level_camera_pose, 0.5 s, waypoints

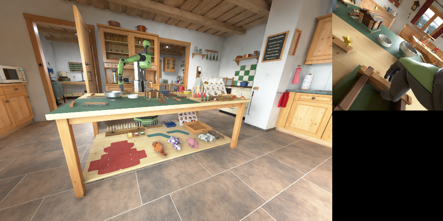R -634 167 1631, 0 100 -1, 38 -1 -93, 32, tips 15 24 124, 23 70 126, 6 70 125, -10 40 65. Base. Camera 988, 1 27 96, 100 -2 0
R342542658500600499538499407032t500500500i500500500m500500500r500500500 B500500500

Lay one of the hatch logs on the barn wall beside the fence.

R342529657506598520538517409031t500499500r500500501
